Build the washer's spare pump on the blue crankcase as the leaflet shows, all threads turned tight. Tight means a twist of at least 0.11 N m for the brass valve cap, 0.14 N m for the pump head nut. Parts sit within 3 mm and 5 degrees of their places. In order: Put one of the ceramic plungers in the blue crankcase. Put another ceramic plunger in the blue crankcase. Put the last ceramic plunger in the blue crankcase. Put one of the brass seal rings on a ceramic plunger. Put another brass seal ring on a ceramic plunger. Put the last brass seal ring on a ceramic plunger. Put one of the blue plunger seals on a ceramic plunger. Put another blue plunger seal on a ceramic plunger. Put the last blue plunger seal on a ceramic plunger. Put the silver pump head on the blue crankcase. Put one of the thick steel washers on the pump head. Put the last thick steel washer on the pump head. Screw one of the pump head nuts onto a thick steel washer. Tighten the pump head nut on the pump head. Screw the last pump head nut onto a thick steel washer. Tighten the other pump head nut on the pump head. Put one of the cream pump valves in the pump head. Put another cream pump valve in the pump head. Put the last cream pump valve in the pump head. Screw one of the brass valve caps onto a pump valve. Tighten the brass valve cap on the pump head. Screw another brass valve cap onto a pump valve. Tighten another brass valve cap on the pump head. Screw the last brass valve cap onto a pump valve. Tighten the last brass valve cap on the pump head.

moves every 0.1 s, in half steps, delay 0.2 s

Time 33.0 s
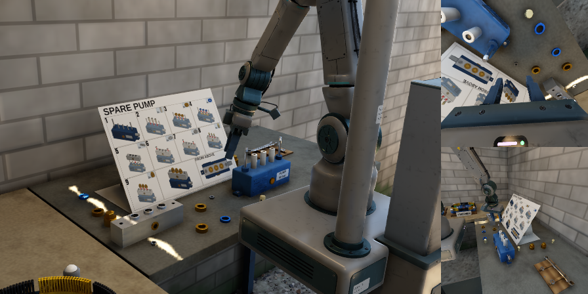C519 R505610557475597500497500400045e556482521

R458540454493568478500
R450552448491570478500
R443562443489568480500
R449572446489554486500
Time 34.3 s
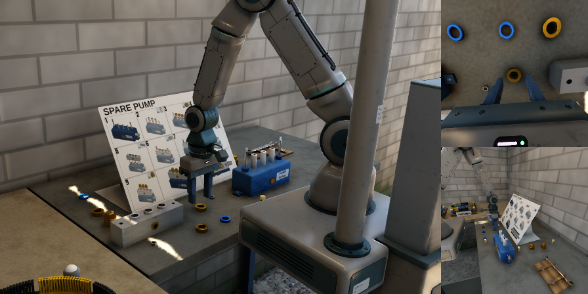C519 R487636539500600500428500430045e517497519

R506528496
R506534496
R504528498
R502518500
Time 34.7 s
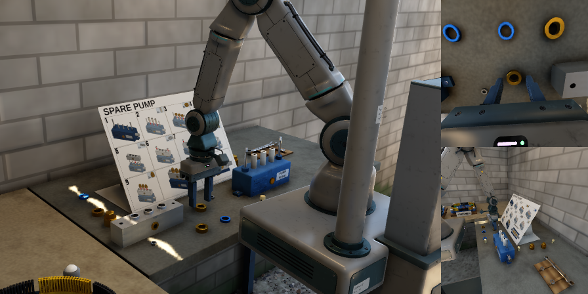C519 R488639538500600500428500430045e516498520

hold
R500502500
hold
R500500500500500500481
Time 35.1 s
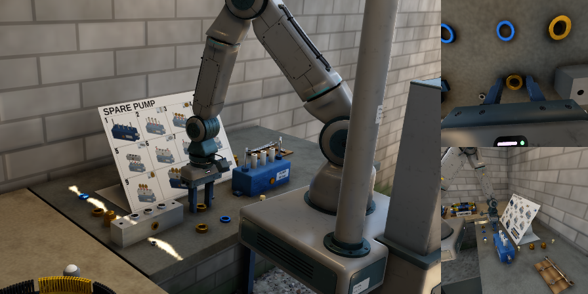C519 R488642538500600500428500430045e513501522

R500500500
hold
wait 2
R500500500500500500494
hold
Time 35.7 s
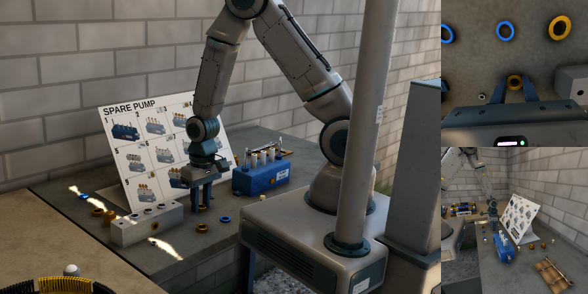C519 R488642538500600500428500430030e513501522

hold
R502486510
R503470524500502500500
R505454558500510500500
R508450590500520500500
R509452616500540500500
R516454625500558500500
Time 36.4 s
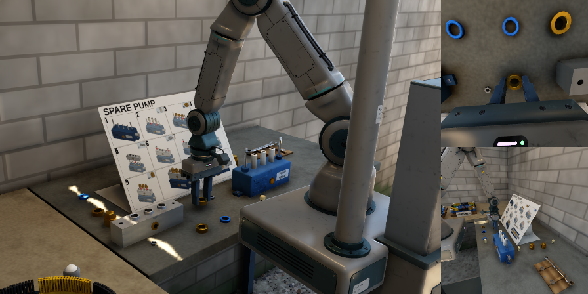C519 R488637543500600500427500432030e517498523

R528452625502574500500
R546450618502586500500
R569450601502592500500
R588450584500594500500
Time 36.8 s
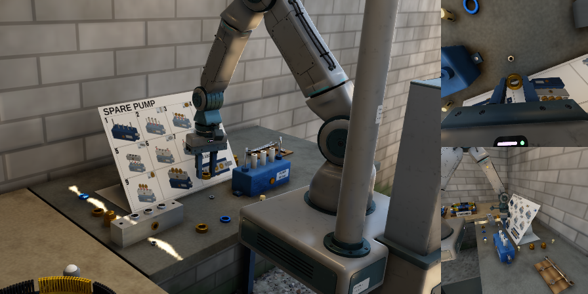C519 R491628567500600500407500462030e523497529

R605450563500592500500
R616450547500590500500
R624452530500580500500
R623456520500566498500
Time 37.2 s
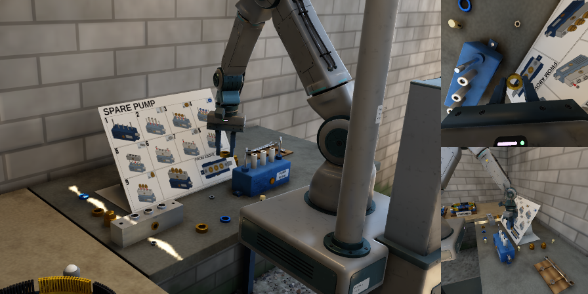C519 R507618585500600500403500526030e529494530

R613464511500546498500
R592472506500528498500
R566480503500514500500
R544486502500506500500
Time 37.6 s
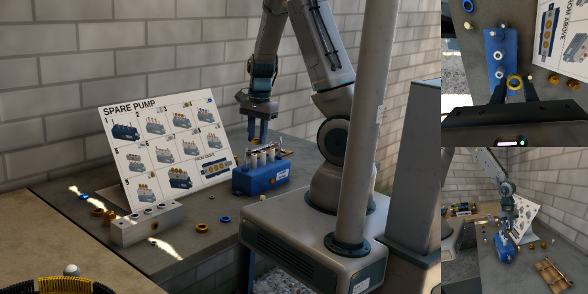C519 R531609590500600500426500567030e539489528

R522492503
hold
hold
hold
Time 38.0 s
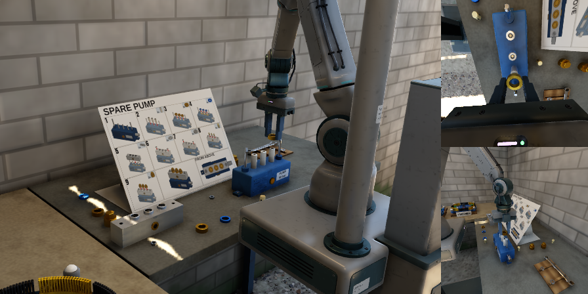C519 R541606590499600500430500572030e544487527

hold
R500516498e484508507
R498532498e479512515
R498540498
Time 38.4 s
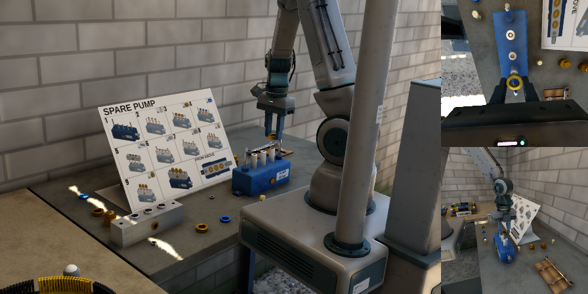C519 R541606590500600500430500572030e544487527

R500538500
R502536498
R500534500
R500530500
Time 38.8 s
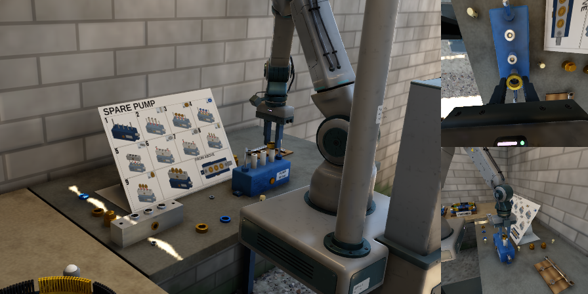C519 R541614590500600500430500571030e540489531

R500530500
R500530500
R500530500
R500526500
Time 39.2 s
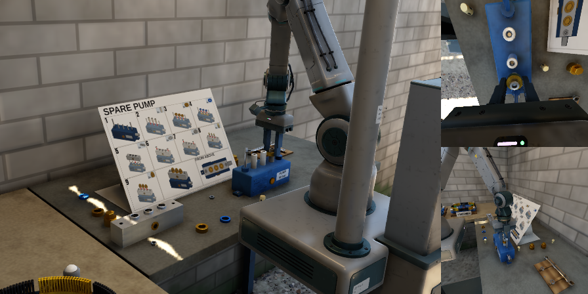C519 R540620590500600500430500572030e538492536

R500522498
hold
R500504500
hold
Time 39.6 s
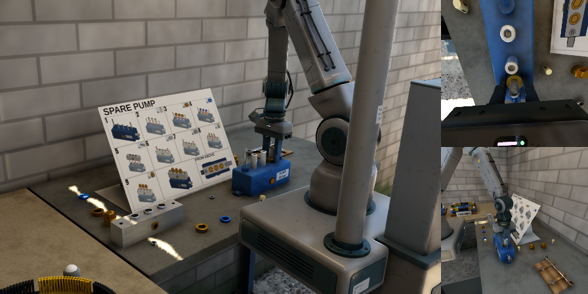C519 R540625590500600500430500572031e536495540

hold
R500500500
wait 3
R500500500500500500511
hold
R500502500
hold
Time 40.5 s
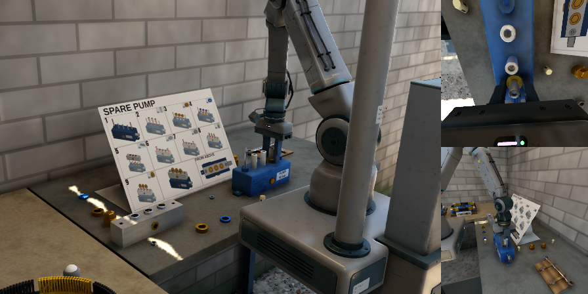C519 R540625590500600500430500572032e536495540

hold
hold
R500480500
R500456498
R496422492
